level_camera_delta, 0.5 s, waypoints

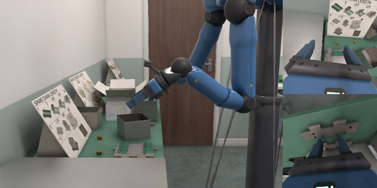R 47 478 2015, -36 93 2, -4 0 -100, 48. L -36 246 1103, -81 57 12, 14 0 99, 94. Base. Camera 512, 0 19 98, 100 1 0

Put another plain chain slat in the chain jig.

R498516500499500499460 L500500500 B500500500
